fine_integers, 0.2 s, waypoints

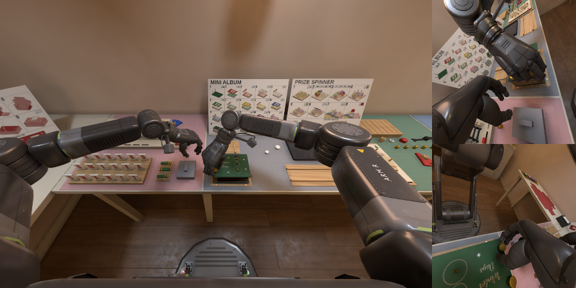R 404 3 78, 0 0 -100, -71 70 0, 24, tips 15 27 124, 24 66 125, 7 66 125, -10 40 66, -21 39 59. L 463 103 115, 0 0 -100, -50 87 0, 28, tips 15 -25 125, 24 -68 125, 6 -68 126, -10 -40 66, -21 -39 59. Base. Head 0 47. Camera 86 1 602, 66 0 -75, 0 -100 0
40352,288,7794,12114,-28985,-30,2396,1463,2730,12450,2367,6626,12547,654,6625,12507,-983,4034,6554,-2149,3934,5921,46304,10344,11488,8099,-30337,5,2758,1467,-2544,12459,2420,-6825,12540,604,-6778,12554,-973,-4049,6613,-2112,-3923,5941,0,0,0,16,8199

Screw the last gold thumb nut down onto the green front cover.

40338,349,7840,19148,-24861,48,2399,1416,2722,12422,2366,6630,12545,605,6585,12503,-988,4080,6504,-2125,3934,5893,46306,10378,11461,8094,-30333,15,2752,1485,-2510,12458,2422,-6819,12542,602,-6784,12552,-976,-4054,6611,-2086,-3916,5945,3,16,-1,11,8194
